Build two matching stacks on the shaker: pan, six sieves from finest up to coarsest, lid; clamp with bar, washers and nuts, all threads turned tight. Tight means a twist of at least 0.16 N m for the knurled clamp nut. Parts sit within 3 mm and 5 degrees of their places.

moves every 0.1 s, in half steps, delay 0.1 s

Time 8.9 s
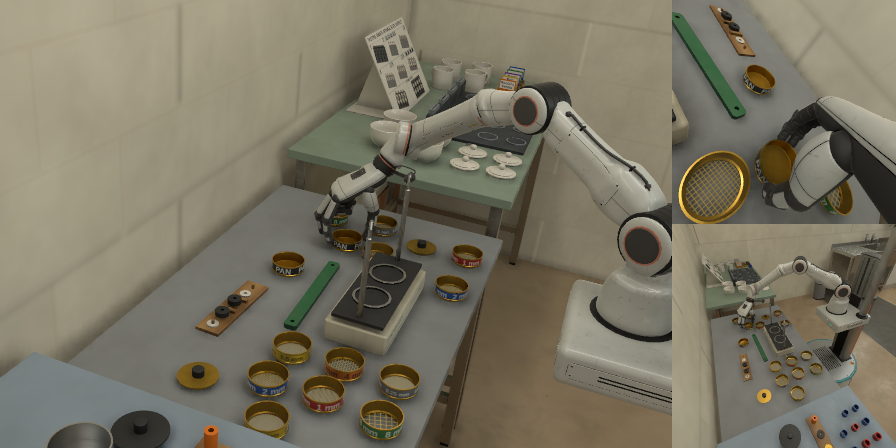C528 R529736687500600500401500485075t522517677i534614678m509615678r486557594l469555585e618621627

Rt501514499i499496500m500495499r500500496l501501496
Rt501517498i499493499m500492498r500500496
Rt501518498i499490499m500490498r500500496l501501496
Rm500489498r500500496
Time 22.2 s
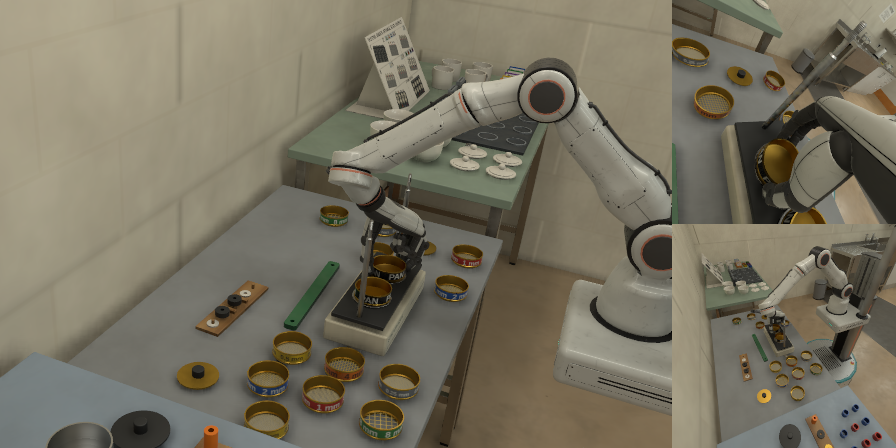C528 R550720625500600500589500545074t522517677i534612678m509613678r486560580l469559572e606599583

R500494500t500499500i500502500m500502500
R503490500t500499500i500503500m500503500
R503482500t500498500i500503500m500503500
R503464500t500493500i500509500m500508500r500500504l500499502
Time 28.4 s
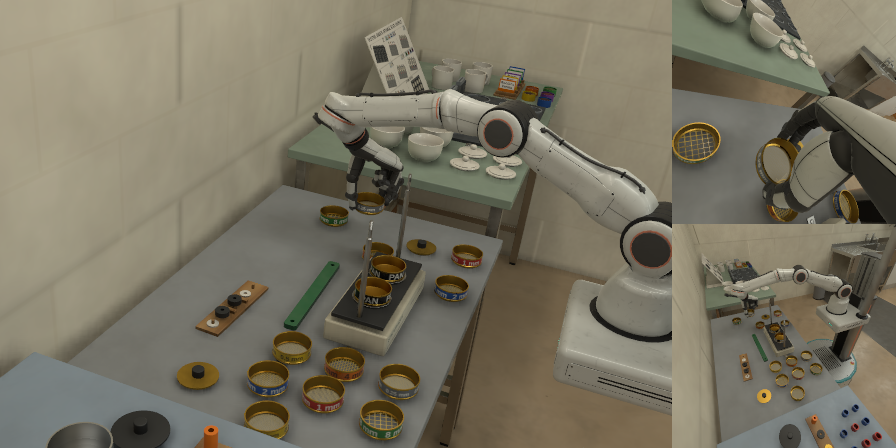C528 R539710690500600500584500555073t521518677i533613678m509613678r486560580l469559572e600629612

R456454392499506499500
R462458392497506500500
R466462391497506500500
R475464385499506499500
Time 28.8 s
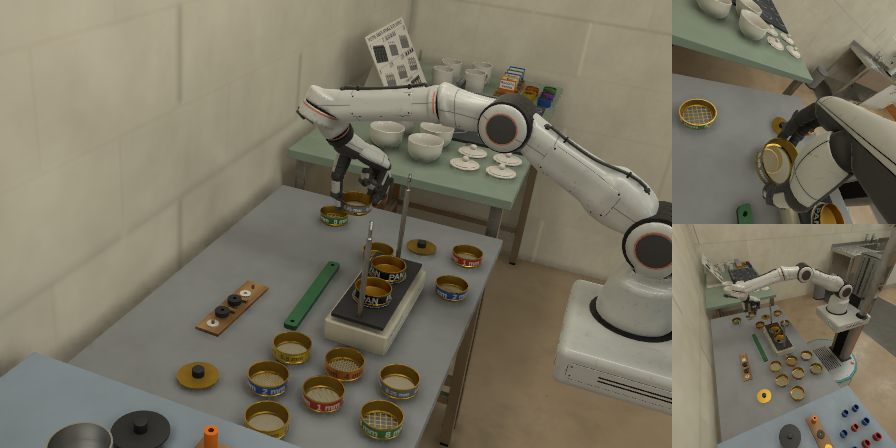C528 R530701667500600501586500551073t521518677i533613678m509613678r485561579l469559572e597622602

R482468381499506499500
R498474380497506500500
R515478383497506500500
R540490395
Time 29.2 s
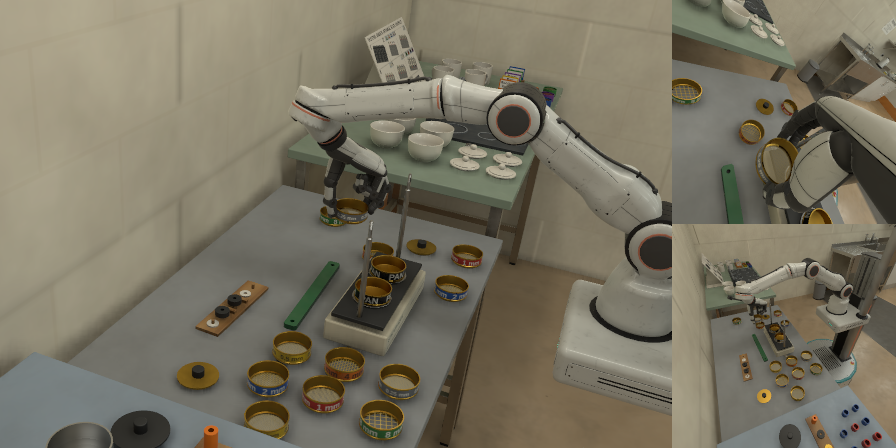C528 R527695641500600501588500547073t521518677i533613678m509613678r485561579l469559572e597613590

R564504408499504499500
R582526438
R588542467497504500500
R575554488
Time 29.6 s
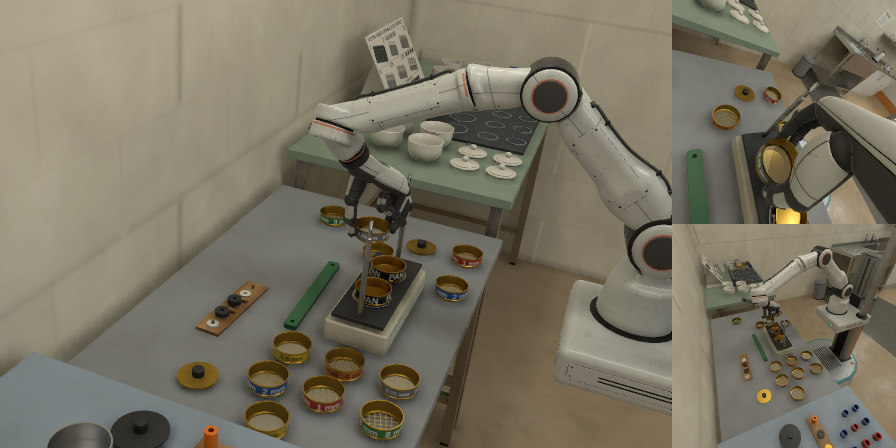C528 R541698624499600501589500546073t521518677i533613678m509612678r485561579l469559572e607598581

R552556499497502497500
R528550503
R511538503
R506518500
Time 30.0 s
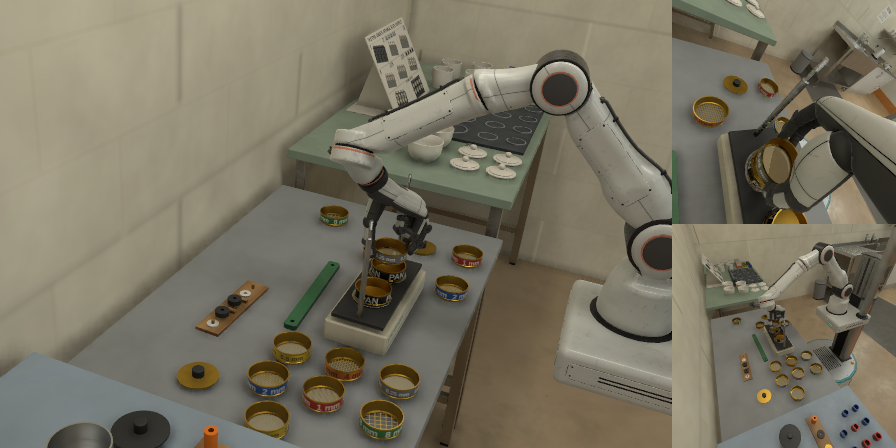C528 R550709624500600500590500544073t521518677i533613678m509613678r485561579l469559572e611594581

R504504499
hold
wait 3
R501498501
R503500503
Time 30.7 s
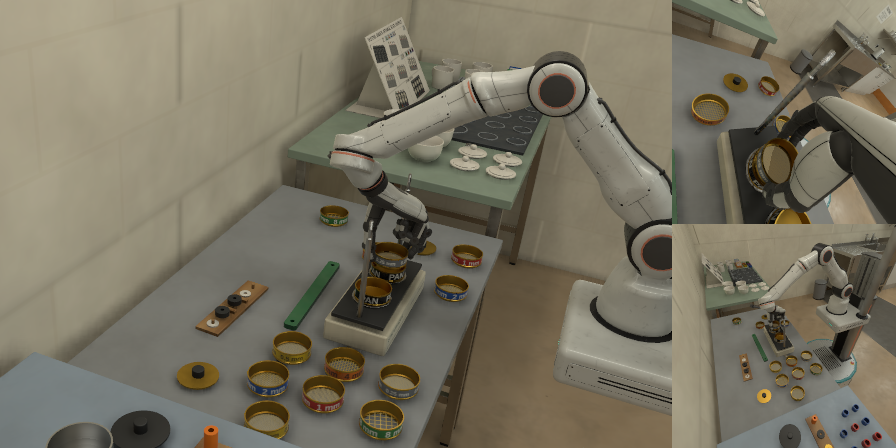C528 R550711624500600500590500544073t521518677i533613678m509613678r485561579l469559572e610595581

hold
hold
hold
R500498500499500499500
R500500500496500499500
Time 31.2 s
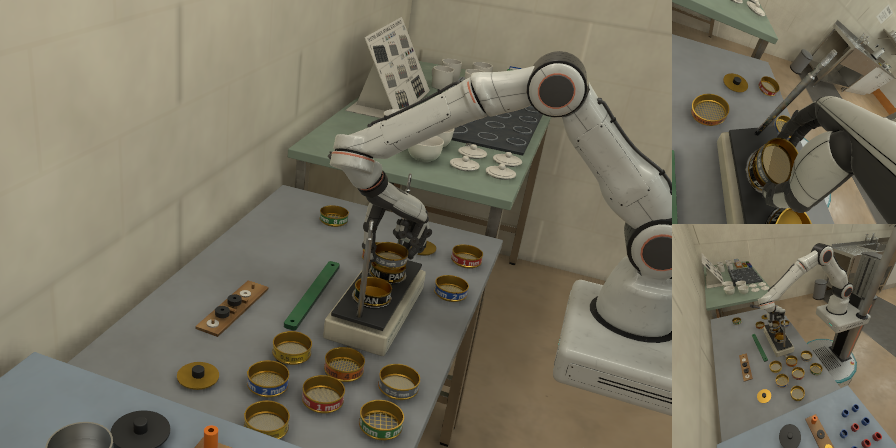C528 R551711624500600500590500544073t521518677i533613678m509613678r485561579l469559572e610595582

R501504501
R503506500
R503508500
R503508500
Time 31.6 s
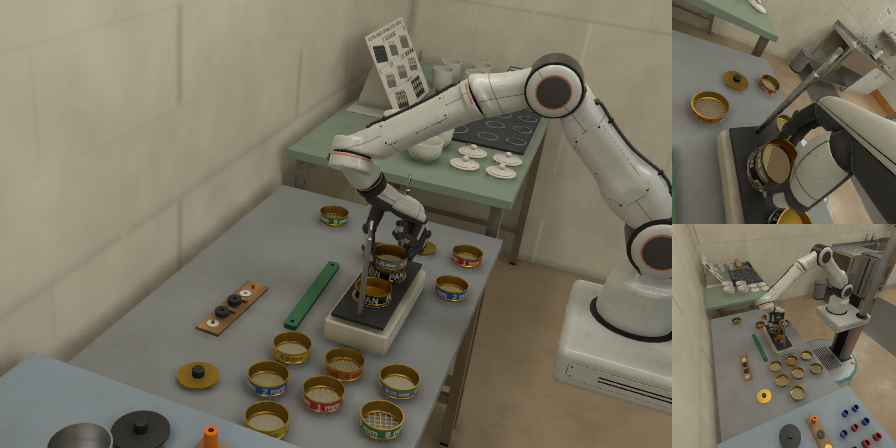C528 R551713624501600498590500544073t521518677i533613678m509613678r485561579l469559572e609596582

hold
R500500500
R500498500
hold
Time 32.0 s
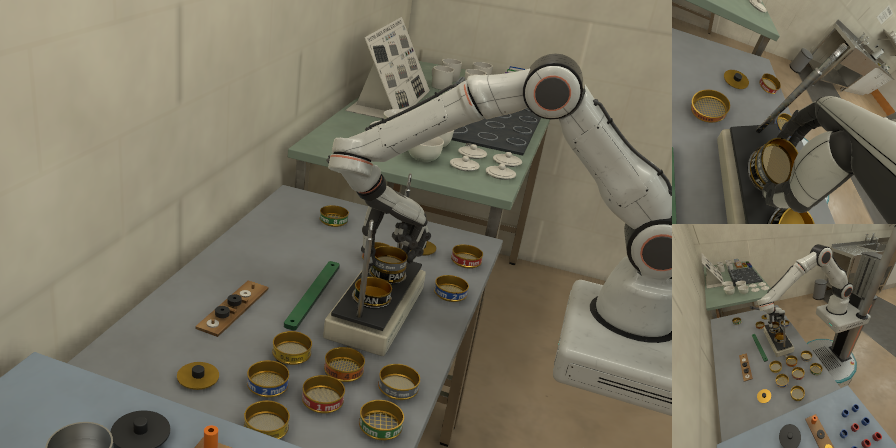C528 R550714624501600498590500544073t521518677i533613678m509612678r485561579l469559572e608597582

R503498500t500514499i500493500m500494499
Rt500505500i500498500m500498500
R503496500t500499500i500501500m500501500l500500501
Rt500499500m500501500l500500501
R501494501t500498500i500502500m500502500l501500500
R501490501t500498500i500502500m500502500l501500500
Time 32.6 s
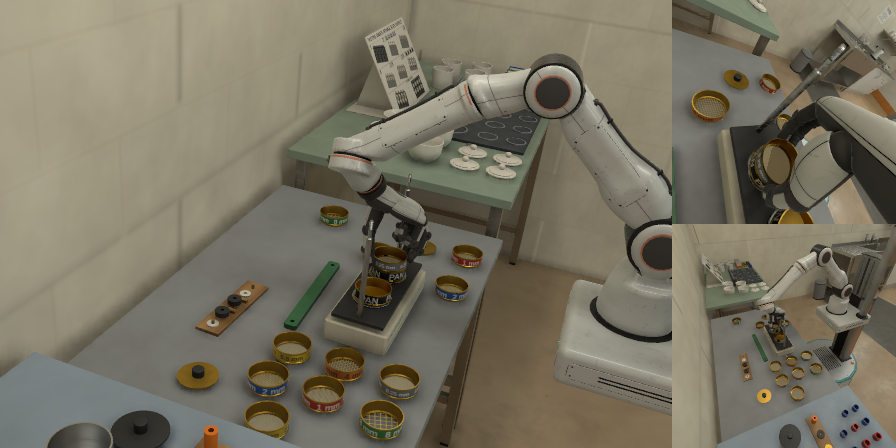C528 R551713624501600498590500544077t521516677i534614678m509614678r485561579l468559573e609597582

R503482500t500495500i500506500m500506500r500499502l501499501
R503464497t500491500i500510500m500510500r500500505l500499502
R503446492500498500500t500494500r500498505l501497507
R508434465500494500500r500497509l501498505
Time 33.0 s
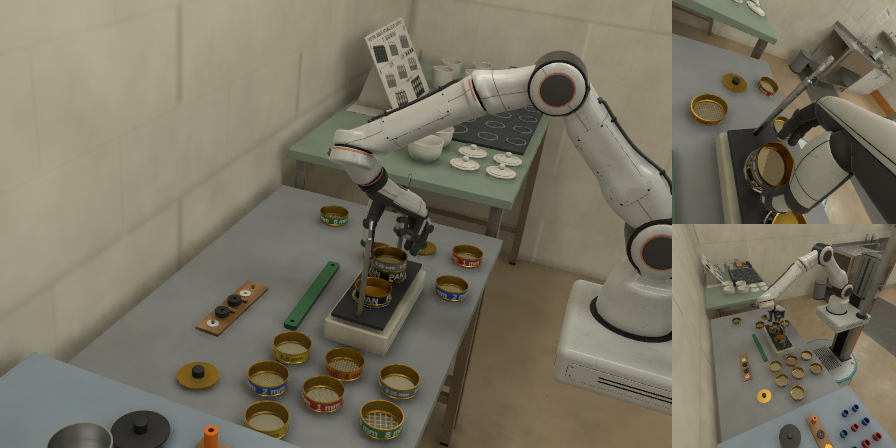C528 R551708624501600498590500545092t521509677i534622678m509622678r485560583l469558574e610595582

R517432434500492500500l501498508
R523446408501492499500r500501505l501499506
R524470396501490499500r500500503l501499504
R523492389500488500500r500500503l501500502
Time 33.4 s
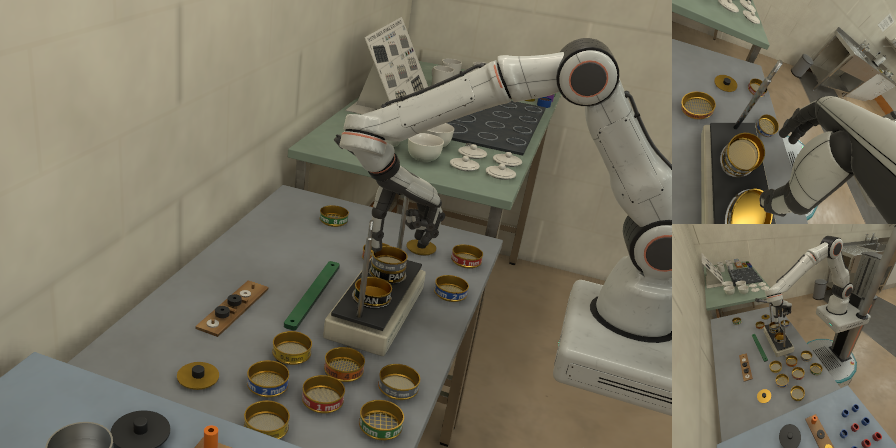C528 R554695609501600499587500550096t521508677i534625678m509625678r485558591l469556583e619587575

R520506389500488500500
R513520387499488499500r500499502
R506532388499488499500
R499540390499488499500
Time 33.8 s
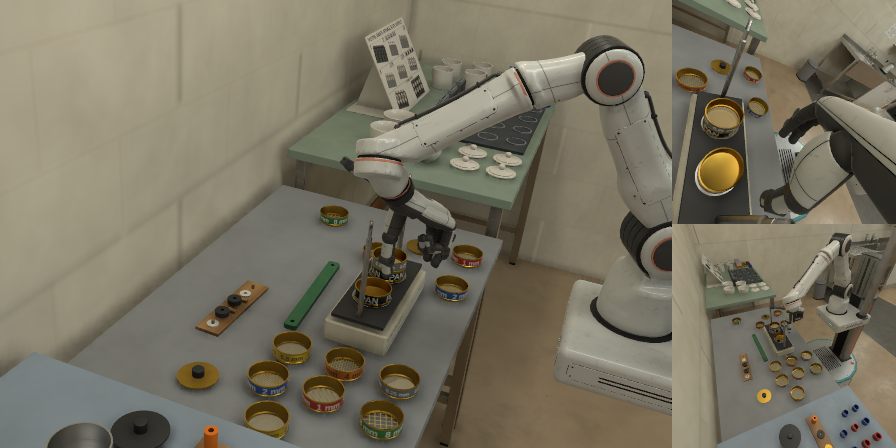C528 R557698584500600500582500558096t521508677i534625678m509625678r486557594l470556584e624583565

R492544394499488501500
R490548398497488500500
R492554402497488500500
R491560414497490503500
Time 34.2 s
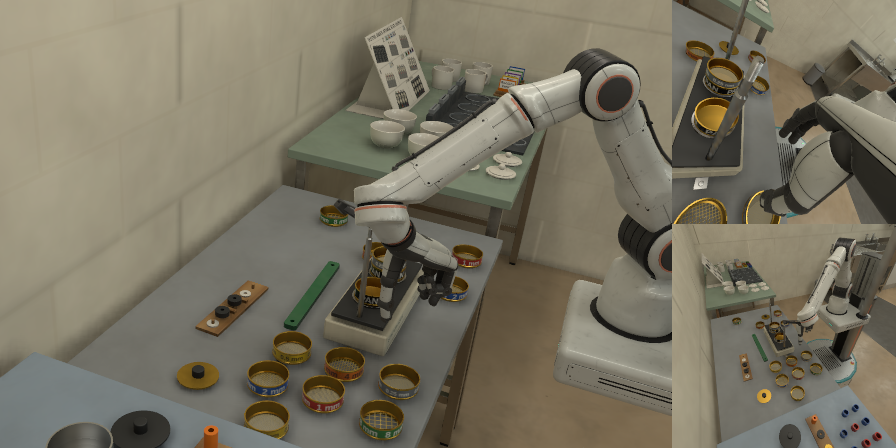C528 R555708561501600501576498565096t521508677i534625678m509625678r486557594l470556584e619587555

R493564426497492503500
R495562446496494501500
R498558466
R499548484
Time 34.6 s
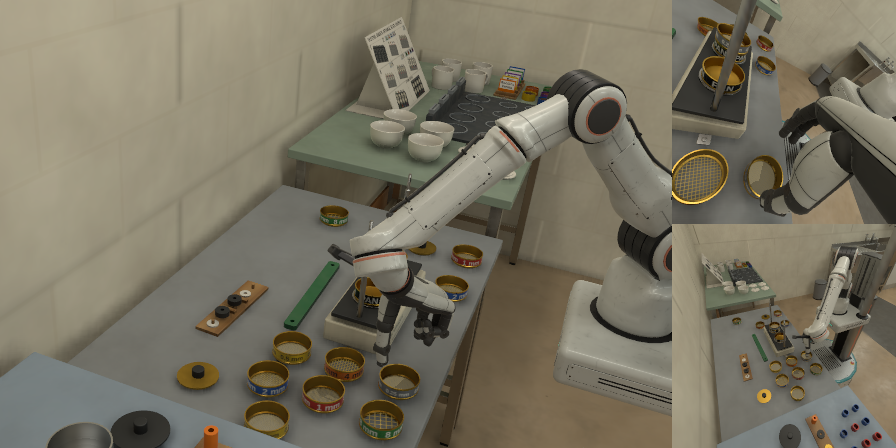C528 R554721547501600501572499569096t521508677i534625678m509625678r486557594l470556584e612594546

R502536493
R501518499
hold
hold
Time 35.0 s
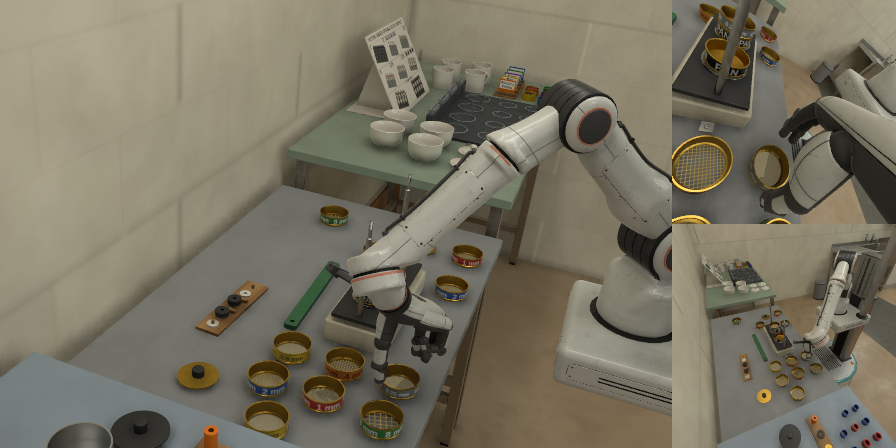C528 R554728545500600500572500569096t521508677i534625678m509625678r486557594l470556584e609598544

hold
R504516501t500505500i500495500m500494500
R506532503t500511500i500489500m500489500
R506540503t500512500i500489500m500488500
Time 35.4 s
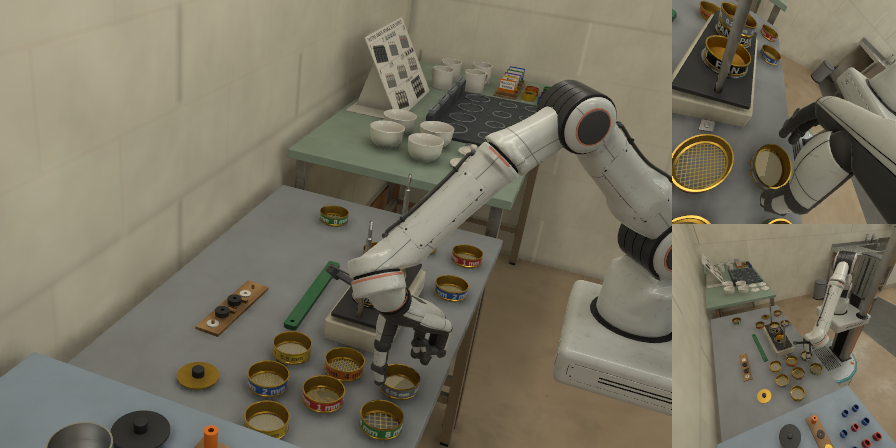C528 R554730545500600500572500569091t521510677i534622678m509622678r486557594l470556584e608598544

R504536501t500510500i500490500m500495500
R501524501t500498500i500495500m500495500
R501512501t501502500i500498500m500498500r500500499
Rt501510499i499496499m500495498r500501496l500500497
